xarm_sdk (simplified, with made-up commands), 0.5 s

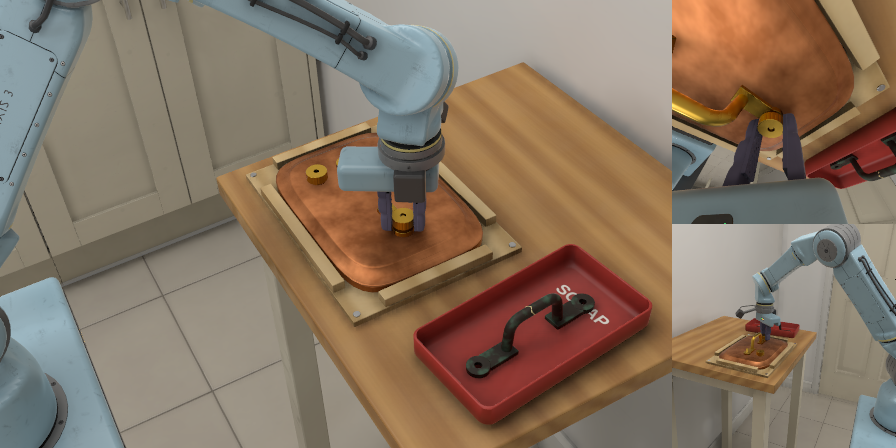R 562 -101 46, 0 -1 -100, 83 -56 0, 24. Camera 198 -744 709, 29 69 -67, 89 -45 -8
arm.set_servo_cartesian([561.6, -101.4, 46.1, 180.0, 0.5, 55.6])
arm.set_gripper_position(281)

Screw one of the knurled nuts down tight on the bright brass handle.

arm.set_servo_cartesian([548.7, -102.6, 47.2, 179.8, 0.4, -10.9])
arm.set_gripper_position(181)
